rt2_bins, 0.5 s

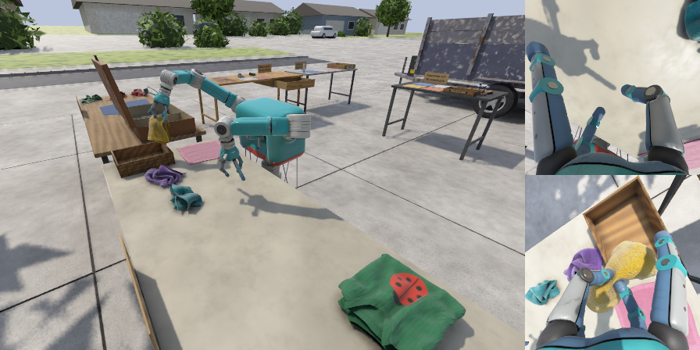R 598 -231 267, 48 1 -88, -84 -28 -46, 4, tips 0 -7 121, 76 0 122, 0 11 121, -76 0 122. L 444 307 117, -10 0 -100, 100 -1 -10, 37, tips 0 25 123, 94 0 110, 0 -25 123, -96 0 108. Base. Camera 892 1174 640, -50 -72 -49, -82 58 -1

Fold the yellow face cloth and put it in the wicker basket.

0 180 94 125 152 105 90 254 128 128 128 128 128 128 128 128 128 128 128 128 128 128 128 128 128 128 180 128 128 128 128 128 128 128 128 128 128 128 128 128 128 128
